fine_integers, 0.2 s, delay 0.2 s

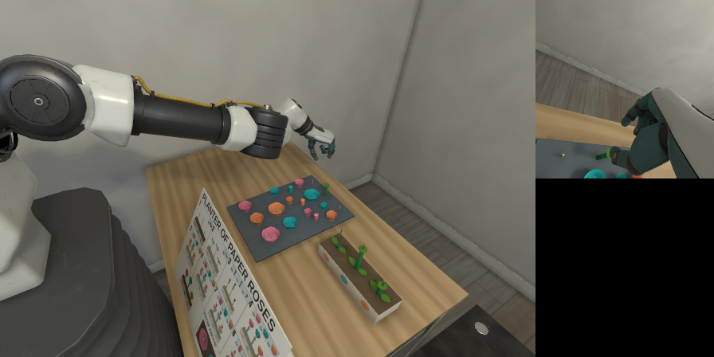R 177 -809 163, -10 -7 -99, -39 -91 10, 19, tips 15 23 124, 15 71 125, 6 43 74, -10 40 66, -21 39 59. Base. Camera -416 -290 697, 69 -34 -63, -47 -88 -5
17715,-80851,16345,29862,-6176,-1306,1909,1530,2283,12393,1542,7083,12487,634,4302,7435,-981,4026,6573,-2149,3860,5916,0,0,0

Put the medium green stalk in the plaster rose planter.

13140,-80303,10293,30907,-4961,-116,1925,1562,2294,12398,1578,7005,12492,631,4314,7457,-985,4041,6575,-2124,3860,5908,9,2,4
